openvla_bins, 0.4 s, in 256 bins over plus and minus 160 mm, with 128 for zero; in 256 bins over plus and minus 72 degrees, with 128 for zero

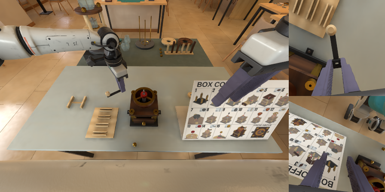R 228 7 282, 0 58 81, -97 21 -15, 48. L -123 -43 557, 0 58 81, -55 -68 49, 19. Base. Head 0 54. Camera 537, 0 -58 -81

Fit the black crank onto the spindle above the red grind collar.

128 128 128 128 128 128 96 149 113 80 128 95 82 0 128 128 128 128 128
